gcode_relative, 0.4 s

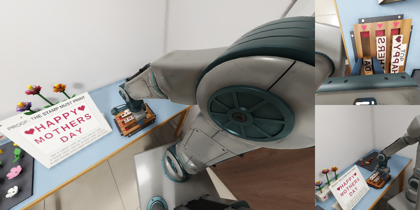R 298 144 32, 0 0 -100, 95 30 0, 32. Camera -4 129 532, 59 -18 -79, -28 -96 0

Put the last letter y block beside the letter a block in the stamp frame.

G91 G1 X7.9 Y-1.2 Z23.5 A0.0 B0.1 C-2.0 S31.8
